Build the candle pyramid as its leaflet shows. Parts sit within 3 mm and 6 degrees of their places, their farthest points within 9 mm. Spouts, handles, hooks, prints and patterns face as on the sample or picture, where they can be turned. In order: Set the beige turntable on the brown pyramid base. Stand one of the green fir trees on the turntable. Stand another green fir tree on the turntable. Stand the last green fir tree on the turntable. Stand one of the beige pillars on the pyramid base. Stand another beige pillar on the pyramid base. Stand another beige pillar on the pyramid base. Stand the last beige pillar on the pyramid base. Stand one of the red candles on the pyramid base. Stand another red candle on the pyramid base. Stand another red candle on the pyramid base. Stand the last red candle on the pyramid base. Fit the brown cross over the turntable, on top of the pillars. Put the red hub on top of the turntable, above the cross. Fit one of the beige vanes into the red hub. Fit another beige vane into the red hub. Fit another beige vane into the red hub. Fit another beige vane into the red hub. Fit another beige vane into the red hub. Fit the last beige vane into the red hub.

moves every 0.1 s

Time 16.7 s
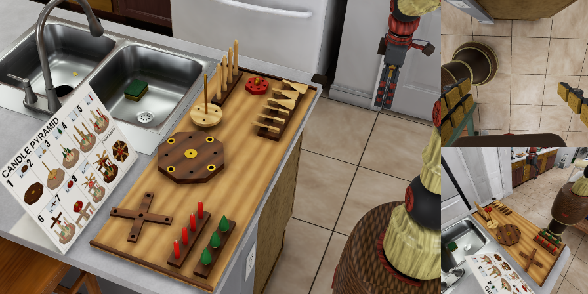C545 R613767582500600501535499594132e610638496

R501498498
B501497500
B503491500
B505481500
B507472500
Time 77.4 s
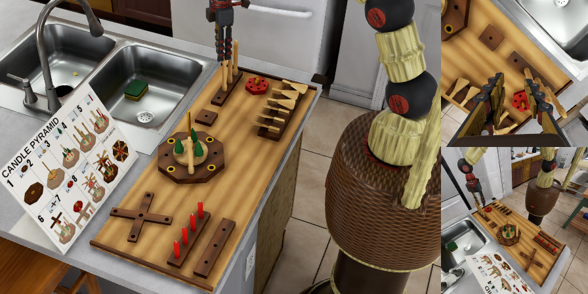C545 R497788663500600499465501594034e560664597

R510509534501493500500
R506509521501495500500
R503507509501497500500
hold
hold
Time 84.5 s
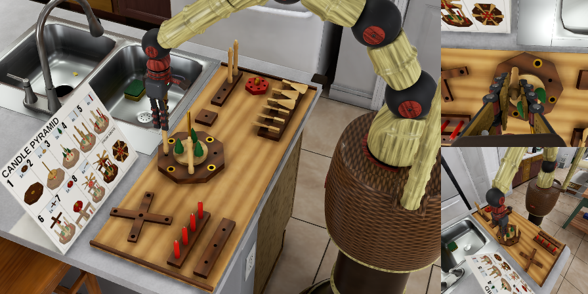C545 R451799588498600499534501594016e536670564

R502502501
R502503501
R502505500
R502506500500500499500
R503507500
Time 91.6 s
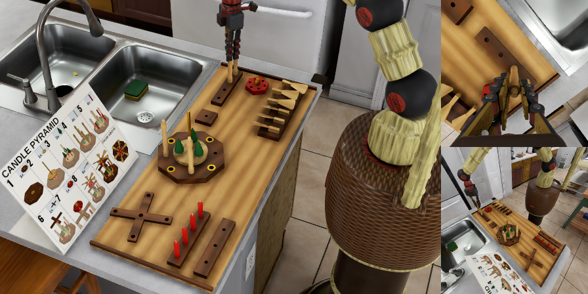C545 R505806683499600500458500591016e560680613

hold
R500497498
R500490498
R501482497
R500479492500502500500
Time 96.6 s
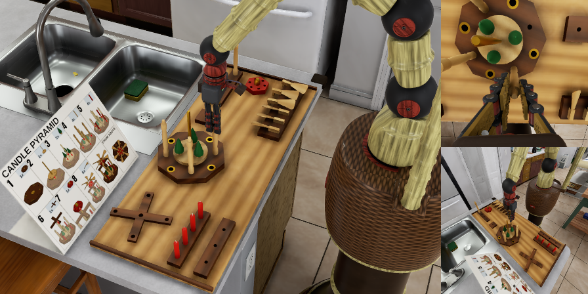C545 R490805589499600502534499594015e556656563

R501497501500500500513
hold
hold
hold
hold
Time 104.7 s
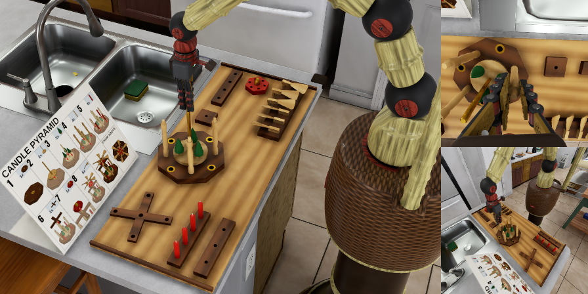C545 R470798608500600501535499594015e546664572

hold
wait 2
R501498500
hold
R502498500
hold
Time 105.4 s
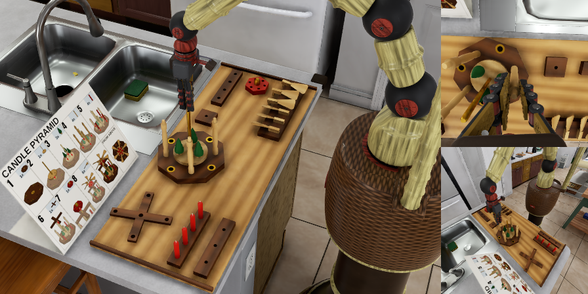C545 R470798608500600500534500594015e546664572

hold
hold
R501501500
R502505500
R502505500
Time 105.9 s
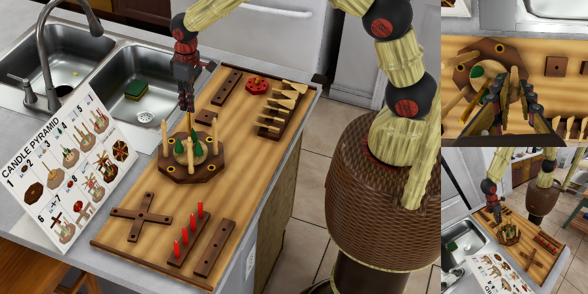C545 R470800608500600500535500594015e546664573

R501503501
R501502501
R502503500
R502504499
R503506499
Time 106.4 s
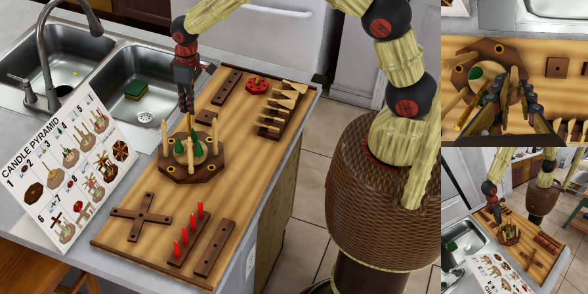C545 R470802608499600501535500594015e545666573

R503509499
R503510500
R503512500499500499500
R503514500
R504513499
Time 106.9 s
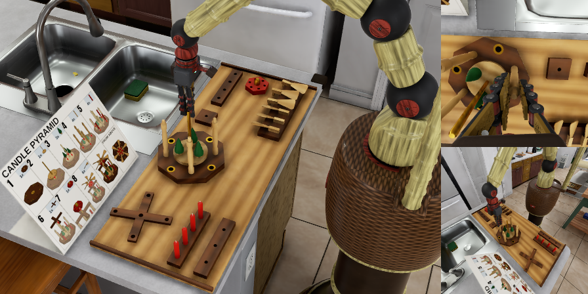C545 R470804608499600500535500594015e544667574

hold
R503505499
R502502499500500500500
R502500500
R502498500
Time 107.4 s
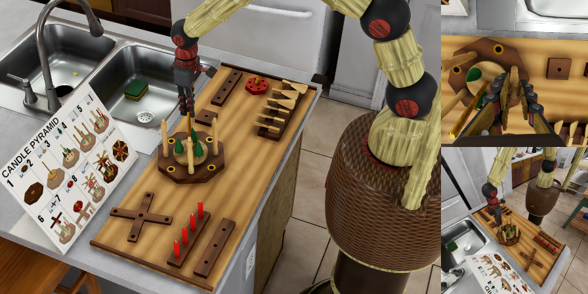C545 R470804608500600500535500594015e544667574

hold
hold
hold
hold
hold
hold
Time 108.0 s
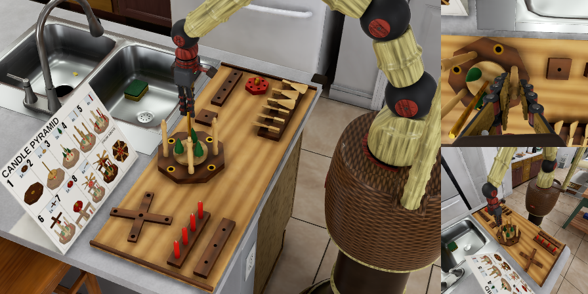C545 R470804608499600500535500594015e544667574

R502498500500500500513
hold
hold
hold
hold
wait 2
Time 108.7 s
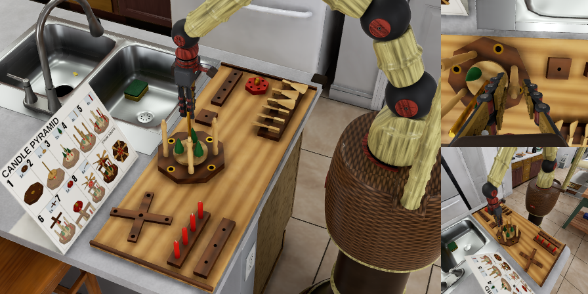C545 R470804608499600500535500594028e544667574

hold
R501494500
R501485500
R501476500
R502470500
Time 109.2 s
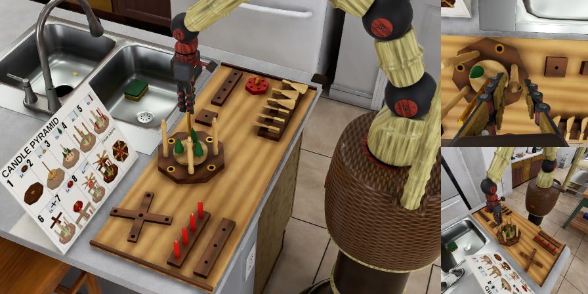C545 R470799608499600500535500594028e546664573

R502464498
R501457494
R503458483
R505466469
R507481457
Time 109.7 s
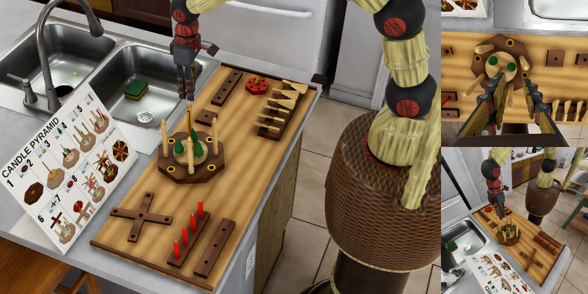C545 R471778598499600501535500594028e554653566

R508496450
R508508448
R507513448
R508514449
R509514449
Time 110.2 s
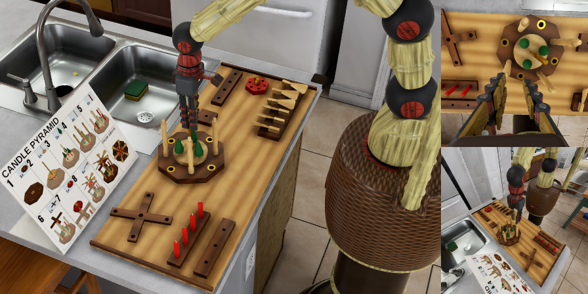C545 R474784569499600501535499594028e557650553

R509513449
R509514449
R509514449
R508515450
R507518453
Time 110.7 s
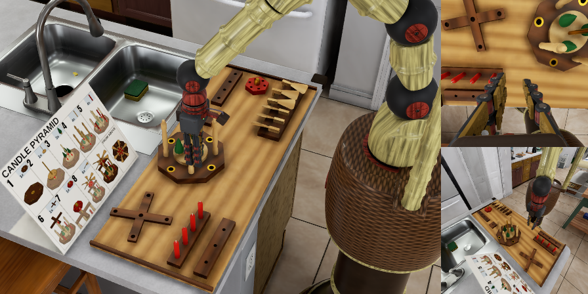C545 R477792544499600501535499594028e556652542

R507522458
R507528467
R506533476
R503531486
R502523494
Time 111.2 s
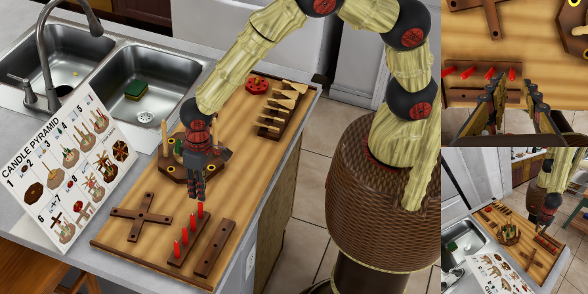C545 R479809527500600501534500594028e548659534

R502513499
R502504501
hold
hold
hold
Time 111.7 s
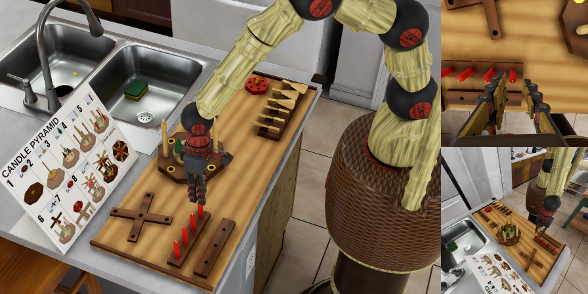C545 R479812526499600500535500594028e547661533

hold
hold
R500499501
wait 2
R502498501
hold
R502499501
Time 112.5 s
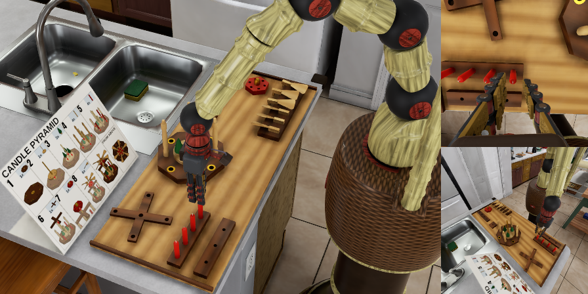C545 R479812527499600500535500594028e546661533

R502505499
R503512498
R503519499
R503522500
R502520500
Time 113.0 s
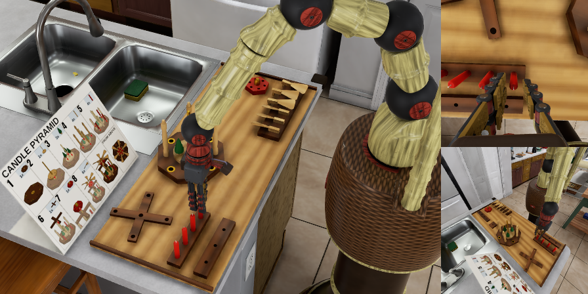C545 R479820526500600500534500594028e542666533

R502513501
R501505501
hold
hold
R502498500500500501472
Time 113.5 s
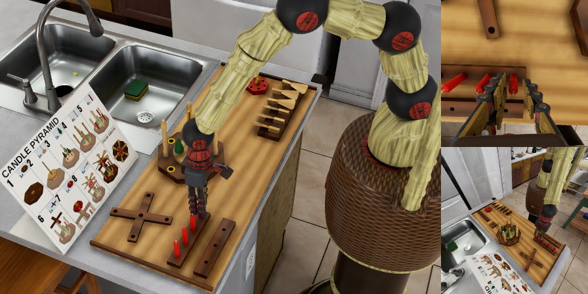C545 R479824526499600500535500594028e540669532

hold
hold
hold
hold
hold
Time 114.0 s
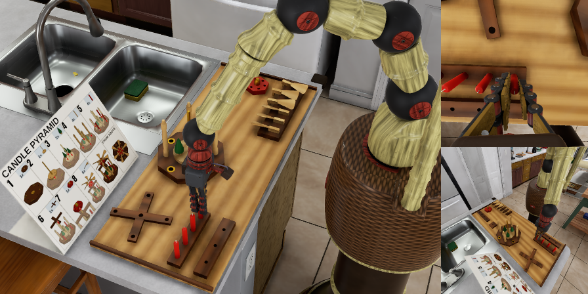C545 R479824526499600500534500594013e541668532

hold
hold
R501497501
R501490501
R501480501
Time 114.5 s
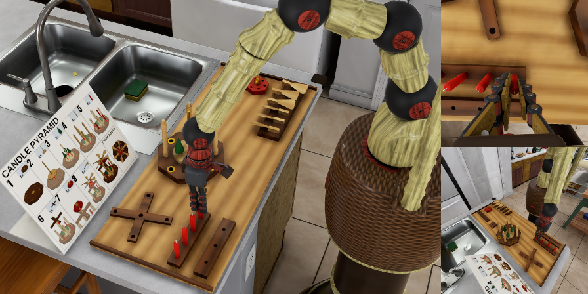C545 R479823526498600500534500594012e541668532

R501469500
R501460501
R501452503
R500448506
R496448515
